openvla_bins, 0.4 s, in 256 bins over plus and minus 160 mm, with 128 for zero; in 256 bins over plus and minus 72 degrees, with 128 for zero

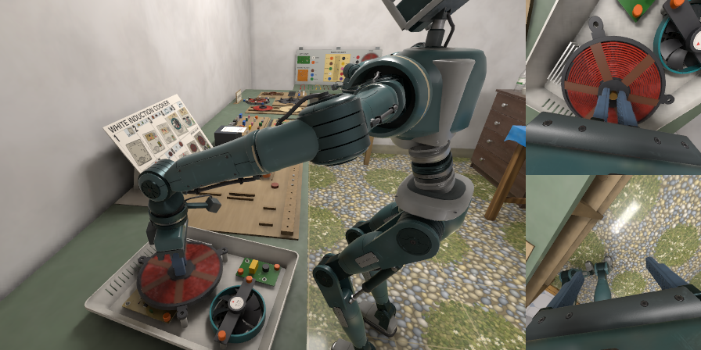R 382 -260 1232, 1 88 47, 68 -35 64, 110. L -176 193 567, 1 88 47, 18 46 -87, 15. Base. Camera 1275, -1 -88 -47

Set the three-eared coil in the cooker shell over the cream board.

128 128 128 128 128 128 255 128 129 128 128 128 128 60 128 128 128
